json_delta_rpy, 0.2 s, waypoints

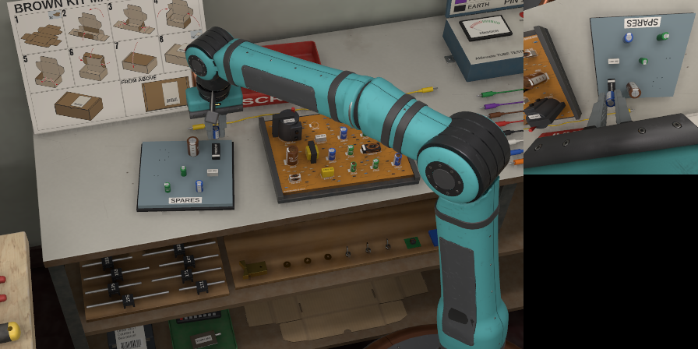R 564 450 902, 0 1 -100, -6 100 1, 14. Camera -687 559 2287, 62 -10 -77, -16 -99 1

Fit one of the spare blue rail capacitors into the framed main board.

{"arm": {"position": {"x": 13.5, "y": -56.3, "z": 10.1}, "rotation": {"roll": -0.6, "pitch": -0.1, "yaw": -26.0}, "grip": 0.00}}
